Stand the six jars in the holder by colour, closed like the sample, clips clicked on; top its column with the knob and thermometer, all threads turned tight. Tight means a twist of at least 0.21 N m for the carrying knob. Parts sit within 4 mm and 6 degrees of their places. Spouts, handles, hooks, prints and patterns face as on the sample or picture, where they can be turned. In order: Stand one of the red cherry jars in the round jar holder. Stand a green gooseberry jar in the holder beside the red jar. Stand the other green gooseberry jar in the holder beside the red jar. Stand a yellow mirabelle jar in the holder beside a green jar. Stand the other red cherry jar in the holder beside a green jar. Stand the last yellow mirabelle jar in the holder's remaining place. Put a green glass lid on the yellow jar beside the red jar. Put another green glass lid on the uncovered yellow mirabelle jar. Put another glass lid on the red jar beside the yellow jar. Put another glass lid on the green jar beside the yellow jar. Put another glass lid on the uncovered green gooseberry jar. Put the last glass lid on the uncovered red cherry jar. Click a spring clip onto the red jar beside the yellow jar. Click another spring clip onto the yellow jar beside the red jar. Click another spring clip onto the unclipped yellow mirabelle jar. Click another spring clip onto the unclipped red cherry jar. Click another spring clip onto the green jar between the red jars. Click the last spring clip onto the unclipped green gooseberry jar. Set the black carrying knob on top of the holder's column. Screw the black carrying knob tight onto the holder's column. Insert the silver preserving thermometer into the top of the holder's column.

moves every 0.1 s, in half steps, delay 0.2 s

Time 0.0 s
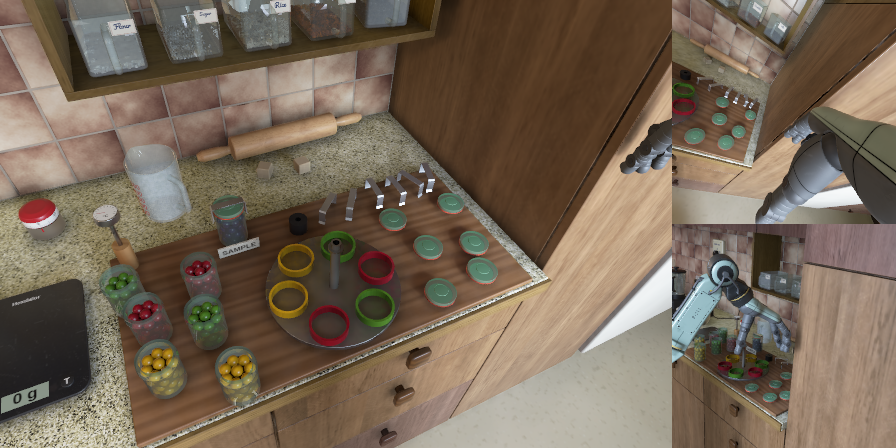C547 R606590349500600500488500599115t519487648i527625649m505626650r484626645e607599265

hold
R491494501502496499500
R476486505503490498500
R456476507508482497500
R435466510511474495500
R424458508513470493500
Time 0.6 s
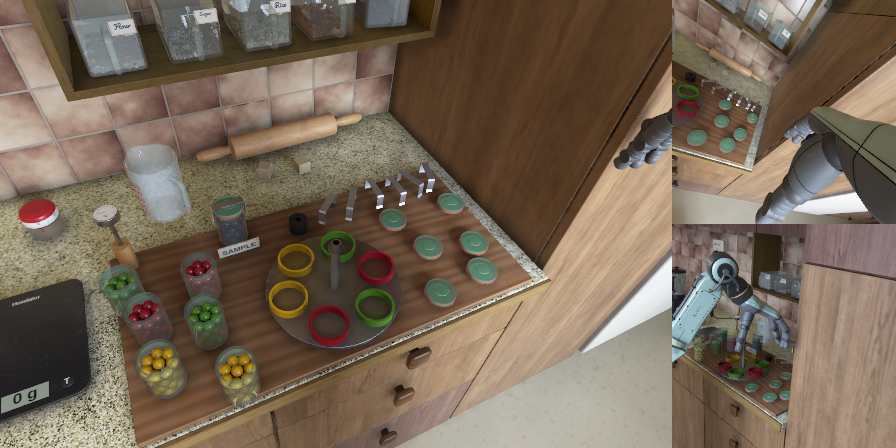C547 R602588350501600502482498598115t519487648i527625649m505626650r484626645e607598266

R420454506515468494500
R420456501516468495500
R419454497515468497500
R418454493515468497500
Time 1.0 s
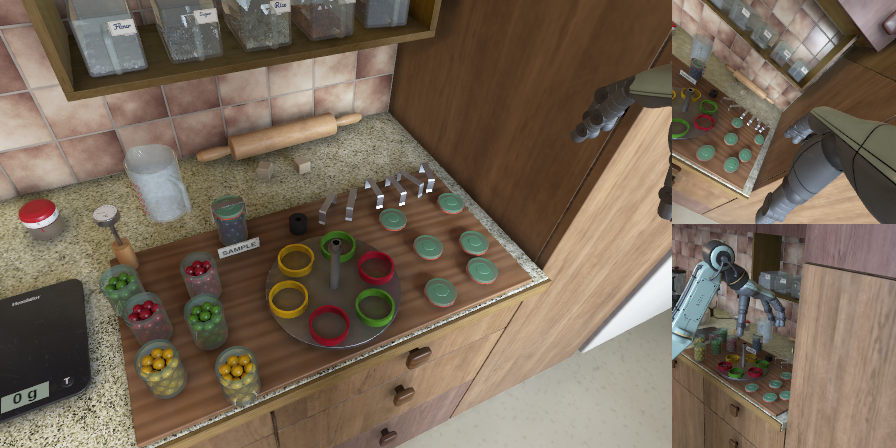C547 R586579352505599513460490591115t519487648i527625649m505626650r484626645e603597271

R416454489516468495500
R418456485516468495500
R422458480515468497500
R434464481513474498500
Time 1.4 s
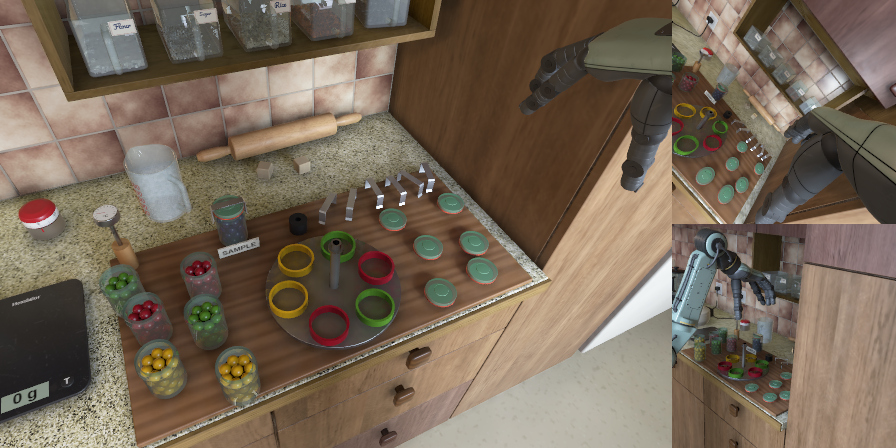C547 R568569351504596526439482577115t519487648i527625649m505626650r484626645e597595276

R452472485510482500500
R473484490506488501500
hold
R500500500
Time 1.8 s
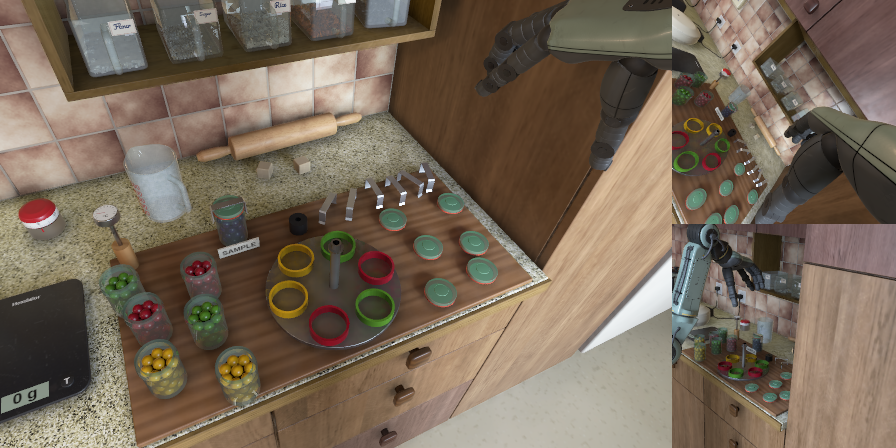C547 R554562348501594535426477563115t519487648i527625649m505626650r484626645e591593279

hold
hold
hold
Ri501500500m501500500r500488501
Ri502500500m502500500r500451492
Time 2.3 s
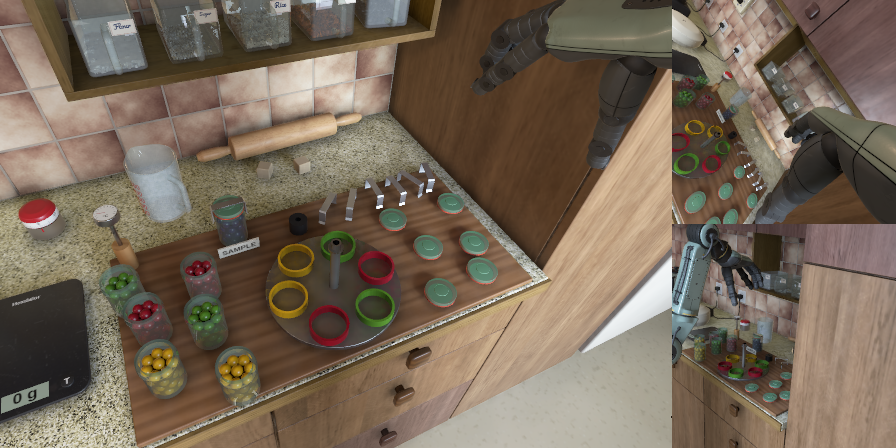C547 R554561347500593536425476562115t519487648i527625649m505626650r484626645e590593279

Ri503500500m502500500r501431465
Rm502500500r503443438
Rr502475447
hold
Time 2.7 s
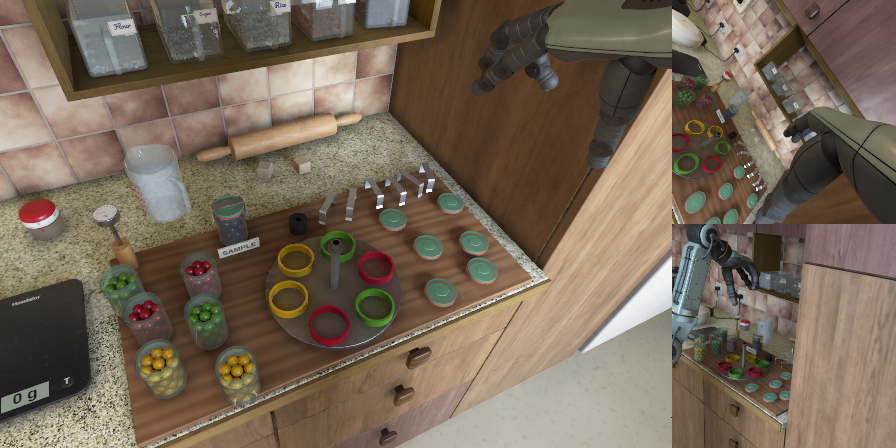C547 R554562347500593536425476562115t519487648i530625649m507626650r485561622e590593279

Rr501500492
hold
B502500504
B508500513
